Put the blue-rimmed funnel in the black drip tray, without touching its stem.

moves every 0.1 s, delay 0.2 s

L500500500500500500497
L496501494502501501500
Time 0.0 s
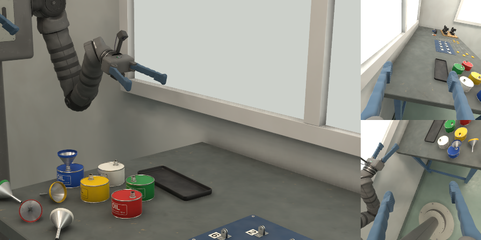C515 R372557654563577508472532409124e272554613 L470589682567526431428501430124e400625786

L490502484504503503492
L481503469508505505500e506499461
L472506456512507507495e505497442
L467507447515509509500e502493428
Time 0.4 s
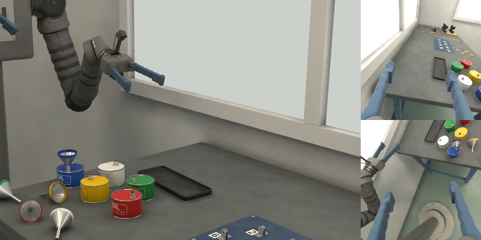C515 R372557654563577508472532409124e272554613 L469590679566529430427501432116e400625784

L464507443517510510494e499488422
L463507442517510510500e495483421
L462508441517510510495e490478422
L462508441517510510500e487474426
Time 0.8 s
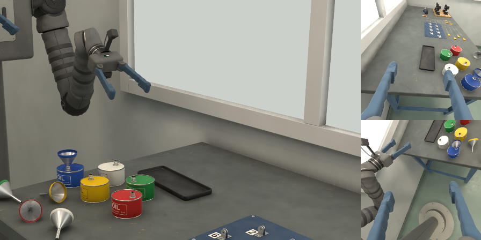C515 R372557654563577507472532409124e272554613 L457592661555547431420505440105e401623762

L462509441517510510495e485470430
L462509442517510510500e494466438
L462511442517510510494e504463446
L464512443517510510500e511459452
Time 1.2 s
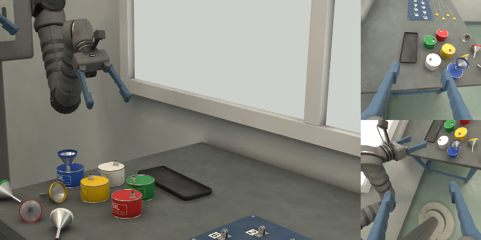C515 R372557654563577507472532409124e273554613 L443596638538569438412506453095e396612731

L465514443516510510495e516456456
L467516444516510510500e520452460
L469520445516510510500e519447461
L476522454514508509500e517451468
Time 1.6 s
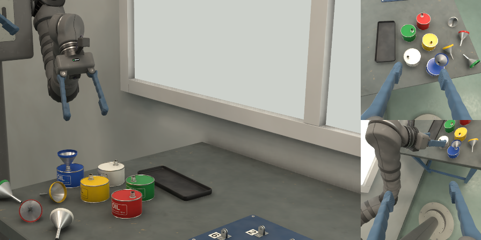C515 R372557654563577507472532409124e272554613 L431600620525582449407505463084e399601718

L484523467510506508500e515460478
L493517481506504505500e513475489
L499510491502502503497
L500504497
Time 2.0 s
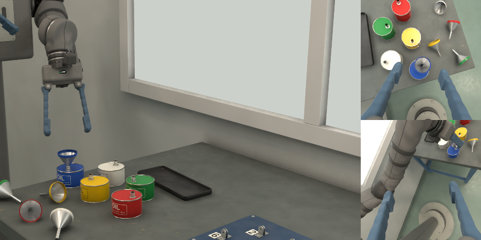C515 R372557654563577507472532409124e272554613 L423607605512592462404501472084e405583706

hold
L500501500
hold
hold
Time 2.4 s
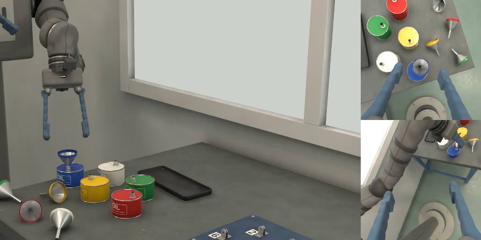C515 R372557654563577508472532409124e272554613 L423609604511592463404500473081e407580705

L501507498
L502514495500500500490
L503523492
L503528490500500500493
L503527490
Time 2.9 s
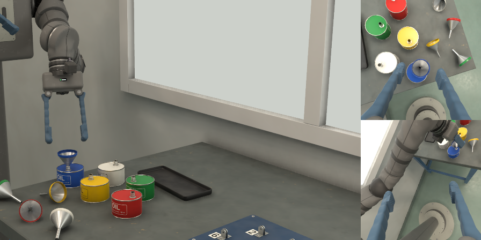C515 R372557654563577508472532409124e272554613 L423612603510592463404500473071e407580705

L502522491
L501513494
hold
hold
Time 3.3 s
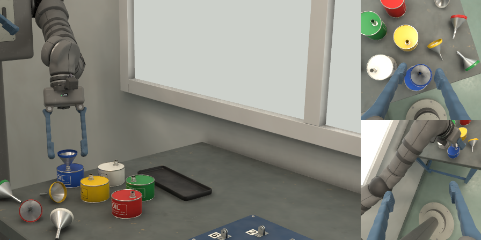C515 R372557654563577507472532409124e272554613 L424621600510592463404500473064e407579705

L500500500499500500472
hold
hold
hold
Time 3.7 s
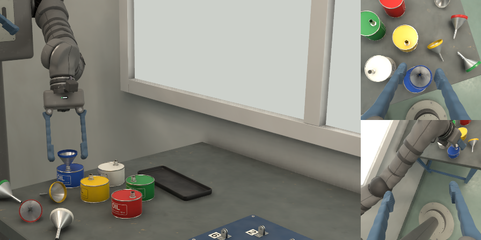C515 R372557654563577508472532409124e272554613 L424621599510592463404500473064e407579704

hold
hold
hold
hold
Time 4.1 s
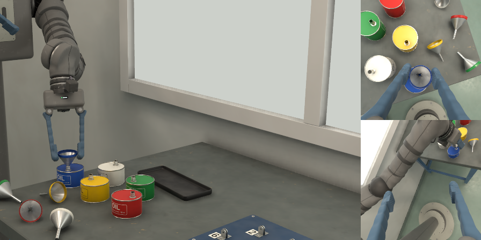C515 R372557654563577508472532409124e272554613 L424621599510592462404500473044e407580705

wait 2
L500492500
L500484500
L501472500
L504467501
L519466502498498499500
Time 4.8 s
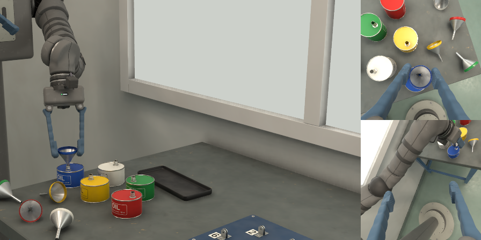C515 R372557654563577508472532409124e272554613 L424618599510592462404500473044e407579705

L536472504496496498500
L553479506493493496500
L561486507491492496500
L565492507490492495500
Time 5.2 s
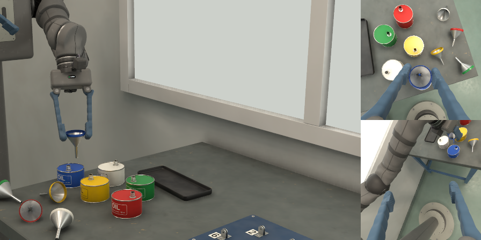C515 R372557654563577508472532409124e272554613 L435606600514590459405501469044e413575705

L567497507490492495500
L567502507490491495500
L566506508490491495500
L565511508490491495500
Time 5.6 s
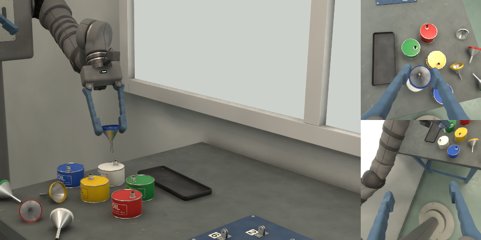C515 R372557654563577508472532409124e272554613 L457605603523584451408501460044e422576711

L563517508489492495500
L558526507490492495500
L549534506490492495500
L534535504492494496500
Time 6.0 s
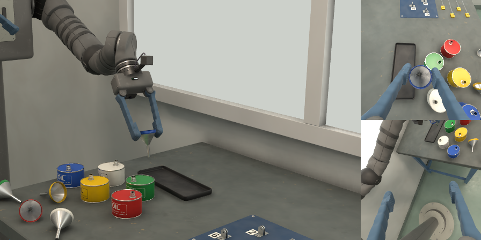C515 R372557654563577508472532409124e272554613 L477609605531578445412501452044e428577716

L519531502494496497500
L507520501
L502510500499499499500
L500503500
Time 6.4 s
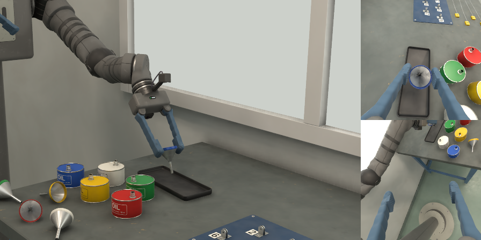C515 R372557654563577507472532409124e272554613 L488620606538571441416500446044e431581721

hold
hold
hold
hold
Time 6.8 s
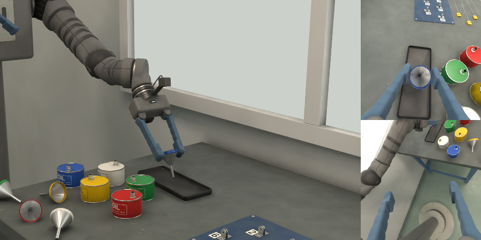C515 R372557654563577508472532409124e272554613 L488621606539571441416500445044e431581721

L499506501500500500505
L498512503
L496515507e496513507
L494513511e496518511
L491510515501500501500
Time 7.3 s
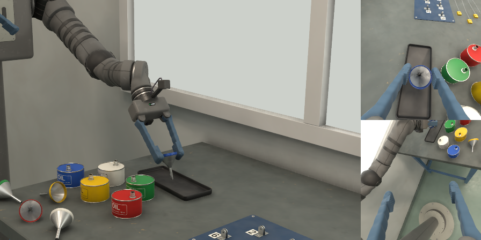C515 R372557654563577508472532409124e272554613 L488624607539571441416500445044e430582722

L489511518502500502500
L488514519504500503500
L488518518506500504500
L490520515508500505500
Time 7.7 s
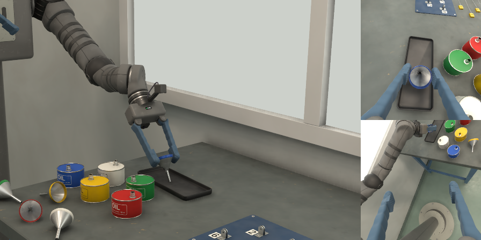C515 R372557654563577508472532409124e272554613 L484628613538572442416500445045e429590728

L492519512507500505500
L495513508505500503500
hold
hold
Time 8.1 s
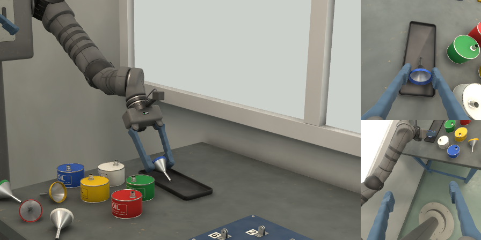C515 R372557654563577508472532409124e272554613 L481634617534578447416500445044e429591728

hold
hold
L500500500500500500510
L500500500500500500508
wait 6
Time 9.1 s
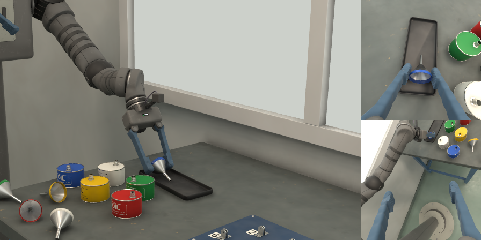C515 R372557654563577508472532409124e272554613 L481635618534579448416500445044e428592728

hold
hold
L500495500500500500504
L499486500
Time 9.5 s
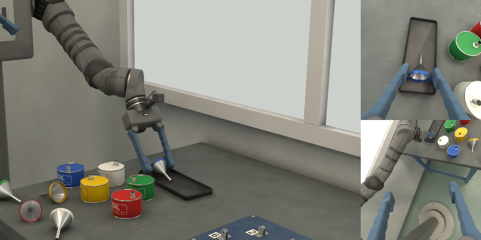C515 R372557654563577508472532409124e272554613 L481635618534579448416500445052e428592728

L498471502500500500525
L496456506
L493445512500500500524
L489441517e503500503
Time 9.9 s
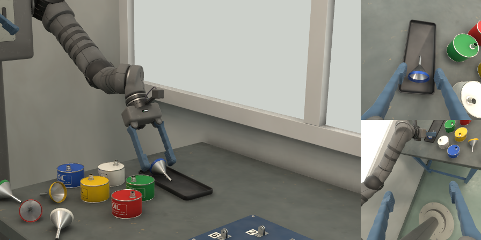C515 R372557654563577508472532409124e272554613 L481630618534579448416500445076e429591728

L488447519e500501502
L489459517
L492474512
L496487507
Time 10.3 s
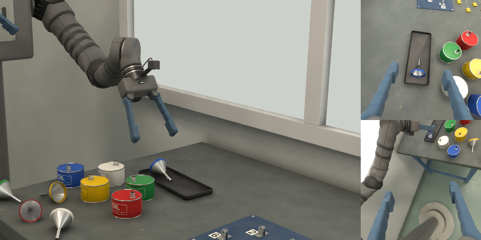C515 R372557654563577508472532409124e272554613 L478611623534578448416500445100e430591730

hold
hold
hold
hold
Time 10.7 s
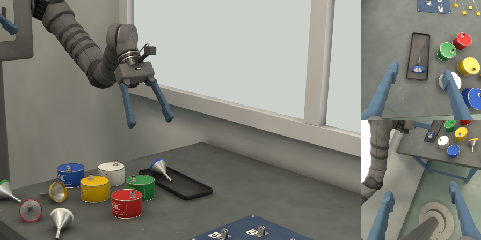C515 R372557654563577508472532409124e272554613 L476605626534579448416500445100e430591730

hold
hold
hold
hold
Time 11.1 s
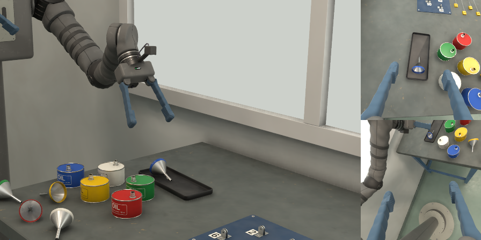C515 R372557654563577508472532409124e272554613 L476604626534579448416500445100e430591730

hold
hold
hold
hold
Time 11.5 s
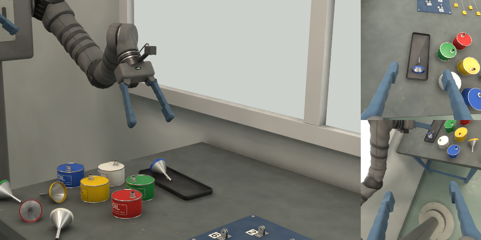C515 R372557654563577508472532409124e272554613 L476605626534579448416500445100e430591730

done
